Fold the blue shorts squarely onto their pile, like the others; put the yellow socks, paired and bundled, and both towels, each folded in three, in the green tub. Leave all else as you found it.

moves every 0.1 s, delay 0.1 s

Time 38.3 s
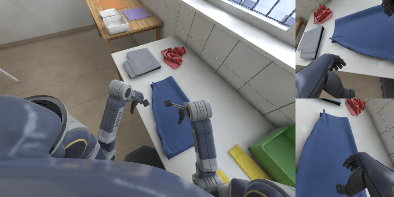C559 R546642305493597478530523593051t515515624i521580625m504582626r488581622l472581609e560632232 L486642318488597477455474415072t515497625i521410625m504409625r487409622l472408608e454632253 E517559

R493499541503488500500t501520497i499491499m500495499
R492499541503487500500t500503500i500498500m500498500
R491499541503487500500t499493501i500503500m500500501
R491499540504488500500
R490499539504488500500
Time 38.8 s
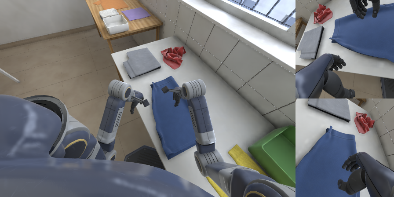C559 R543642328498598481507519598039t515522624i521575625m504576625r488579622l472580609e564628251 L486642318488597477455474415072t515497625i521410625m504409625r487409622l472408608e454632253 E517559

R489500539503488500500
R488500539503488500500
R487501538503488500500
R486503538503487500500
R486507538503487501500
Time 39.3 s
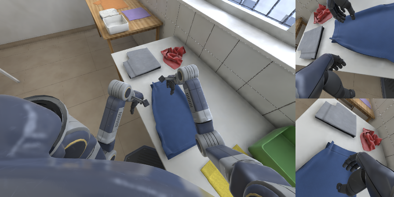C559 R537642351502599485485515598047t514516624i521578625m504577626r488578622l472580609e565620267 L486642318488597477455474415072t515497625i521410625m504409625r487409622l472408608e454632253 E517559

R486511537502488501500
R485514537502488501500
R485515536503488501500
R487512527503490500500
R491508518502493500500
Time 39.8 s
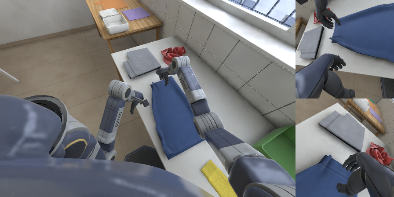C559 R529648372504599489462512592047t514516624i521578625m504577626r488578622l472580609e562608282 L486642318488597477455474415072t515497625i521410625m504409625r487409622l472408608e454632253 E517559

R495504508
R499501501
hold
hold
R500503499
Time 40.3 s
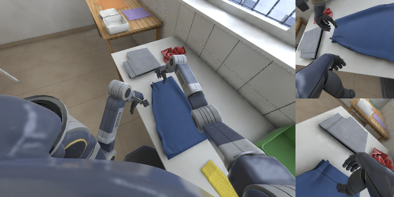C559 R527650377505599490456511589047t514516624i521578625m504577626r488578622l472580609e559603286 L486642318488597477455474415072t515497625i521410625m504409625r487409622l472408608e454632253 E517559

R500505500
R500507500
R501509500
R501510500
R501511500
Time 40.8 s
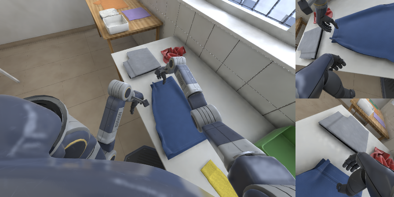C559 R527654378505599490456511589047t514516624i521578625m504577626r488578622l472580609e559603286 L486642318488597477455474415072t515497625i521410625m504409625r487409622l472408608e454632253 E517559

R500510501
R501510500
R501507500
R501505500
hold
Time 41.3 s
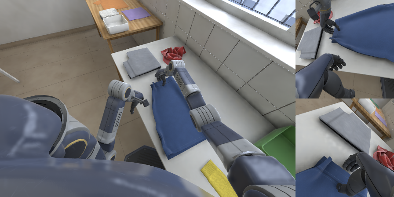C559 R527659378505599491456511589046t515516624i521578625m504576625r488578622l472580609e558603286 L486642318488597477455474415072t515497625i521410625m504409625r487409622l472408608e454632253 E517559

R501503498m500502500
Ri500501501m500503500
Rt501501500
Rt501505500i500497501m500496500r500496500l500495500
Ri500495500m500495500r500495500
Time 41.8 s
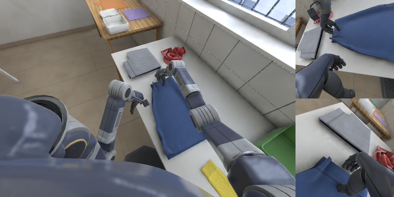C559 R527659379504600491456510589047t515515624i521576625m504578625r488578622l472580609e558603286 L486642318488597477455474415072t515497625i521410625m504409625r487409622l472408608e454632253 E517559

Rt500505500i500494500m500495500r500495500l500495500
Rt500505500i500494500m500495500r500494500l500495500
Ri500494500m500495500r500495500l500495500
Rt500505500i500494500m500495500r500494500l500495500
Rt500506500i500494500m500495500r500494500l500495500
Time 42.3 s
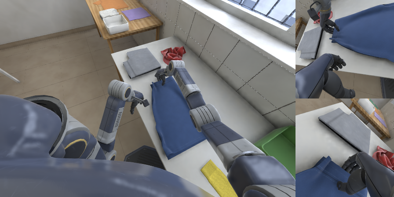C559 R527659379504600491456510589034t515520625i521570626m504569625r488569622l472571609e558603286 L486642318488597477455474415072t515497625i521410625m504409625r487409622l472408608e454632253 E517559

Rt500506500i500494500m500495500r499494500l500495500
Rt500507499i500494499m500495500r500494500l500495500
Rt500508499i500493499m500495500r500494500l500495500
Rt500504499i500494500m500495500r500494500l501495500
Rm500495500r500494500l501495500
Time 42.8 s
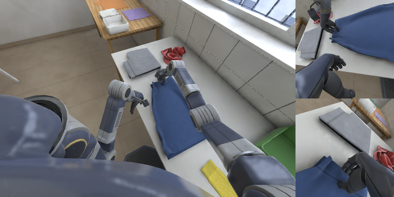C559 R527659379505599491456511589023t515524625i521561625m504562625r488560622l472563609e558603286 L486642318488597477455474415072t515497625i521410625m504409625r487409622l472408608e454632253 E517559

Ri500495500m500495500r500494499l500495500
Ri500494500m500494500r500494499l500495500
Ri500494500m500494500r500494500l500495500
Ri500493499m500494499r500495500l500495500
Ri500492498m500493499r500495500l500495500
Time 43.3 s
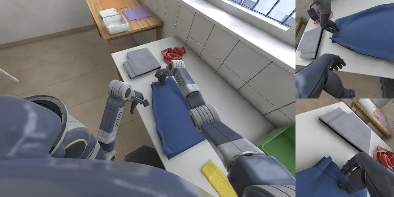C559 R527659379505599491456510589017t515523625i521555626m504554626r487551622l472555609e558603286 L486642318488597477455474415072t515497625i521410625m504409625r487409622l472408608e454632253 E517559

Ri500493498m500493499l500495500
Rt500507499i500497499m500498499
Rt501520496i499493497m501497497
Rt503532491i498486494m501494496
Rt504539485i498482491m501491495
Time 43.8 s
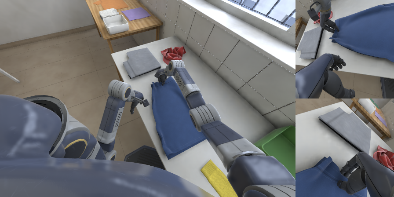C559 R527659379505599491456511589012t515524625i521551625m504551625r487547622l472550609e558603286 L486642318488597477455474415072t515497625i521410625m504409625r487409622l472408608e454632253 E517559

Rt504536486i498484492
Ri499484492m501489495
Ri498483492
Rt504531487m500489495
hold
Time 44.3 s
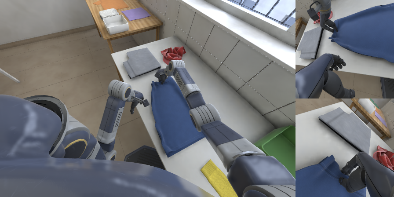C559 R527659379505599491456510589002t515532623i521548625m506550626r487547622l472549609e558603287 L486642318488597477455474415072t515497625i521410625m504409625r487409622l472408608e454632253 E517559

Rt504532486i497483491m500489494
Rt504533486m501489494
hold
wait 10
R500499498501499501500
R501494497
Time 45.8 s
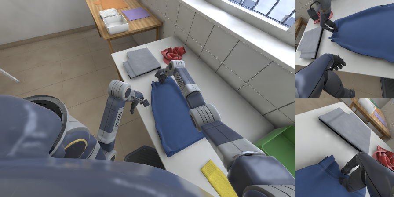C559 R527659379505599491456510589002t516532624i522547625m508549626r487547622l472549609e558603287 L486642318488597477455474415072t515497625i521410625m504409625r487409622l472408608e454632253 E517559

R502487496503500501500i497482491
R502481495504500502500
R502479494504500502500
R502479494504500502500
R503480493504500502500
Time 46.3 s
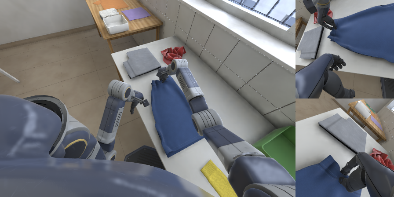C559 R528652377502600496456504590001t516533624i521548625m508549626r487547622l472549609e561607282 L486642318488597477455474415072t515497625i521410625m504409625r487409622l472408608e454632253 E517559

R504480493505500503500
R504481491505500503500
R504481490505500502500e509508490
R504485492504500502500
R503490494
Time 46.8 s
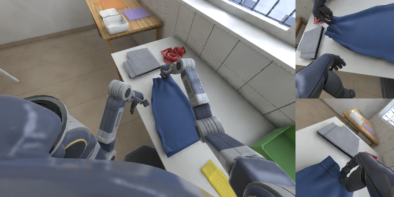C559 R530641373498600506456494589001t516533624i521548625m508549626r487547622l472549609e565613276 L486642318488597477455474415072t515497625i521410625m504409625r487409622l472408608e454632253 E517559

R501495497501500501500
hold
hold
hold
hold
R502492495501500500500
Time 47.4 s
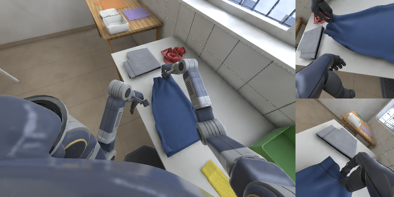C559 R530639372496600508456491589001t516533624i521548625m508549626r487547622l472549609e566614275 L486642318488597477455474415072t515497625i521410625m504409625r487409622l472408608e454632253 E517559

R504485490503500501500
R507478484504500502500
R510474480505500503500
R511473478506500503500
R511476477506499503500
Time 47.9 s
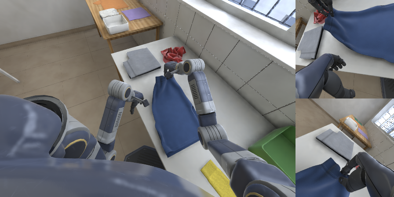C559 R533630367493599514457485589001t516533624i521548625m508549626r487547622l472549609e568617270 L486642318488597477455474415072t515497625i521410625m504409625r487409622l472408608e454632253 E517559

R512479476505499503500
R513482475505500503500
R513484473506500503500
R513485471506500503500
R514486470506500503500
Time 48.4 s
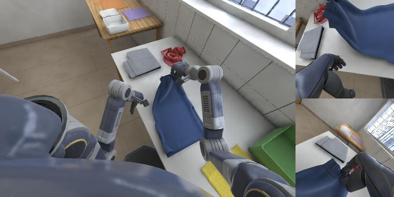C559 R539619354488596525457472586001t516533624i521549625m508550626r487547622l472549609e569624259 L486642318488597477455474415072t515497625i521410625m504409625r487409622l472408608e454632253 E517559

R515487469506500503500
R516489468506500503500
R515491468506499503500
R515493468505499503500
R515495468505500503500
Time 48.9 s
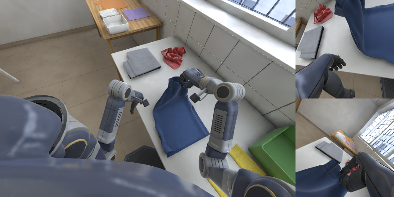C559 R548613338482591537459459582001t516533624i521549625m508550626r487547622l472549609e566630243 L486642318488597477455474415072t515497625i521410625m504409625r487409622l472408608e454632253 E517559

R516499469506500503500
R515502469506500503500
R515504468506500503500
R515507468506500503500
R516509469506500503500
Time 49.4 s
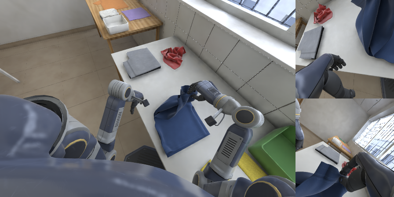C559 R556613321477585547462448576001t516534623i521549625m508550626r487547622l472549609e556633226 L486642318488597477455474415072t515497625i521410625m504409625r487409622l472408608e454632253 E517559

R516511469506499503500
R515513469506499503500
R514514470506500503500
R513515472506500504500
R513516474506499504500
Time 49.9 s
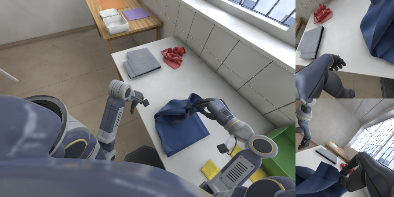C559 R564619305472577557466436569000t516534623i521549625m508550626r487547622l472549609e540630213 L486642318488597477455474415072t515497625i521410625m504409625r487409622l472408608e454632253 E517559

R512519475506499503500
R511522477506500503500
R511526478507500504500
R510527479507500504500
R507522484505500503500
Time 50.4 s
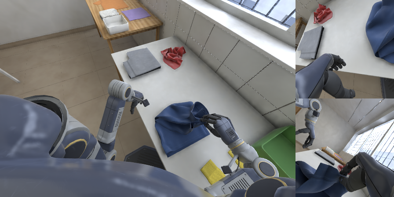C559 R571630292467567567470426560000t516534623i521549625m508550627r487547622l472549609e532627211 L486642318488597477455474415072t515497625i521410625m504409625r487409622l472408608e454632254 E517559

R504515489503500502500
R502508494502499501500
hold
hold
hold
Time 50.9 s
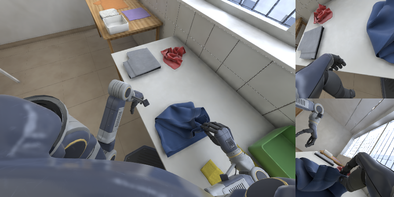C559 R573637287465561571473421555000t516534623i521549625m508550627r487547622l472549609e531627212 L486642318488597477455474415072t515497625i521410625m504409625r487409622l472408608e454632254 E517559

hold
hold
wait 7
R498493503499500499500
R496486507497500498500
R493479511495500497500
